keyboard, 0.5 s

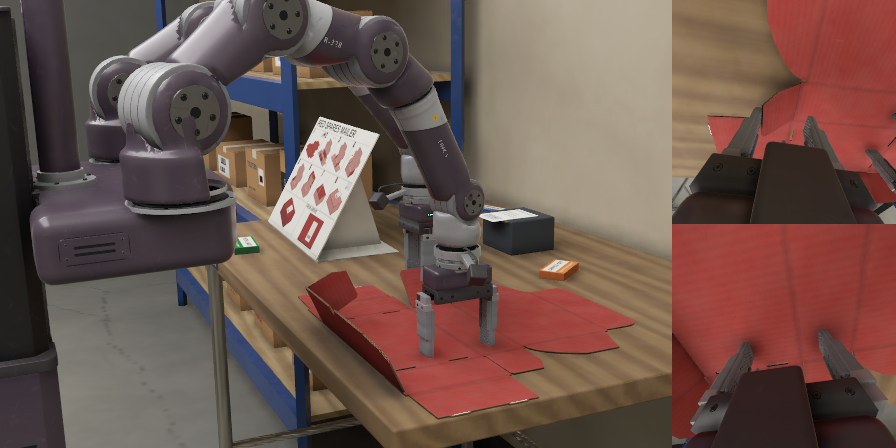R 171 479 1244, 0 100 0, 93 0 36, 94. L 138 432 1480, -2 100 -7, 30 -6 -95, 61. Base. Camera 494, -1 23 97, 100 3 0

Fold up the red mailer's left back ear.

L> d19 r14 s44 x1
